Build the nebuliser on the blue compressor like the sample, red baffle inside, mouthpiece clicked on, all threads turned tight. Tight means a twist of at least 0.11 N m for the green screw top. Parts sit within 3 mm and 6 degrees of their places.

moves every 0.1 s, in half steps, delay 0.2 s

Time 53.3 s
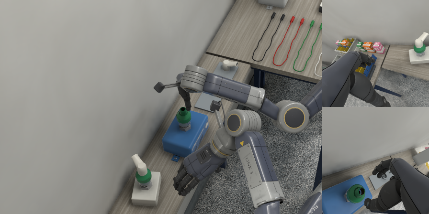C549 R483828542498600500485500599060t514509624i524584625m507584625r490540566l479539560e558808498 L489807450495600506594503535096t515512623i521394624m504394625r487393622l472396602e532780383

R559514595501516504500e502528521
R559518595502518506500e501526523
R558522593500518506500e500526528
R556528594500516504500e500524532
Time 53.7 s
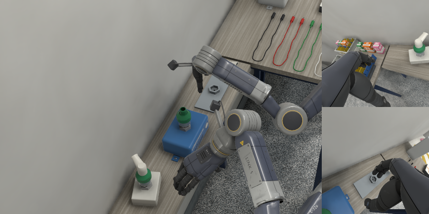C549 R493830561495600500495500600060t514509624i524584625m507584625r490540566l479539560e559815502 L489807450495600506594503535096t515512623i521394624m504394625r487393622l472396602e532780383

R555534592501516504500
R555538590501516504500
R553544587500516504500
R553548585500516506500
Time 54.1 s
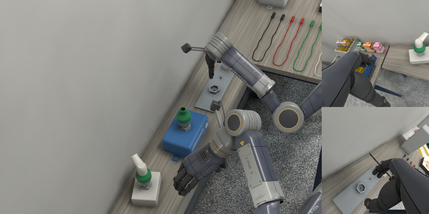C549 R506836584491600501509500600060t514509624i524584625m507584625r490540566l479539560e559821509 L489807450495600506594503535096t515512623i521394624m504394625r487393622l472396602e532780383

R552550583502516506500e505522535
R546546572501512504500
R535536555501506502500
R525524535
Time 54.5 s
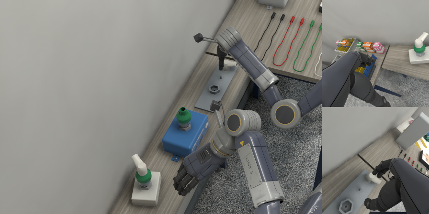C549 R517847603488599502521500598060t514509624i524584625m507584625r490540566l479539560e560827517 L489807450495600506594503535096t515512623i521394624m504394625r487393622l472396602e532780383

R513510516
hold
hold
hold
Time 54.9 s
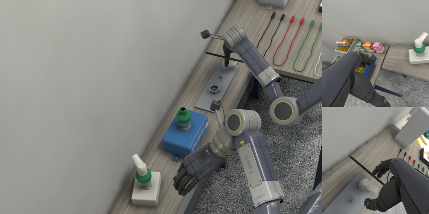C549 R521852611487599503524500597060t514509624i524584625m507584625r490540566l479539560e561829521 L489807450495600506594503535096t515512623i521394624m504394625r487393622l472396602e532780383

hold
R502498499
R499498498
hold
hold
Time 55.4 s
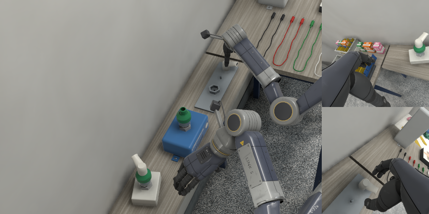C549 R521852611487599503524500597060t514509624i524584625m507584625r490540566l479539560e561829521 L489807450495600506594503535096t515512623i521394624m504394625r487393622l472396602e532780383

hold
R504512516t501505500i500495500m499495500
R503526529
R503538529t500505500i500495500m500495500
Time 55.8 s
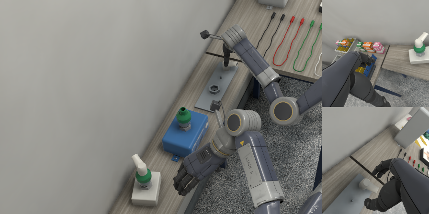C549 R521852611487599503524500597060t514509624i524584625m507584625r490540566l479539560e561829521 L489807450495600506594503535096t515512623i521394624m504394625r487393622l472396602e532780383

R499540520501500502500t500504500i500496500m500496500
R499538509t500504500i499498500m500498500r500500499l500500499
R499534503t500502500i500498500m500498500r499500500l500500499
R498530501t500503500i500497500m500498500r500500499
